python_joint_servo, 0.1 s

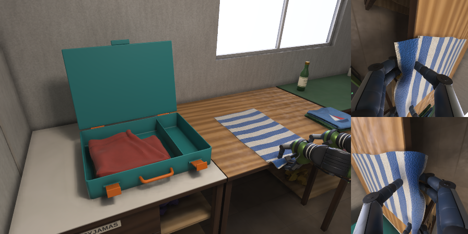R joints -62 18 77 -77 -80 -97, 503 160 12, 59 -19 -79, -75 23 -62, 26, tips 0 -22 145, 12 21 147, -12 21 147. L joints 29 -8 109 65 -51 114, 553 321 12, 58 -19 -79, 75 -24 61, 12, tips 0 16 145, 12 -14 146, -12 -14 146. Torso joints 555. Base. Camera 252 1156 620, 68 -58 -46, -65 -76 -1
right.servo_j([-1.074, 0.318, 1.342, -1.343, -1.401, -1.700])
right.gripper.move(0.026)
right.move_thumb(0.000, -0.022, 0.145)
right.move_index(0.012, 0.021, 0.147)
right.move_middle(-0.012, 0.021, 0.147)
left.servo_j([0.502, -0.139, 1.894, 1.135, -0.898, 1.998])
left.gripper.move(0.012)
left.move_thumb(0.000, 0.016, 0.145)
left.move_index(0.012, -0.014, 0.146)
left.move_middle(-0.012, -0.014, 0.146)
torso.move(0.555)
base.move(0.000, 0.000, 0.000)

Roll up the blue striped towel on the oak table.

right.servo_j([-1.091, 0.313, 1.333, -1.383, -1.410, -1.673])
right.gripper.move(0.028)
right.move_index(0.012, 0.022, 0.147)
right.move_middle(-0.012, 0.021, 0.146)
left.servo_j([0.519, -0.152, 1.894, 1.192, -0.895, 1.951])
left.gripper.move(0.016)
left.move_thumb(0.000, 0.018, 0.145)
left.move_index(0.012, -0.016, 0.146)
left.move_middle(-0.012, -0.017, 0.146)
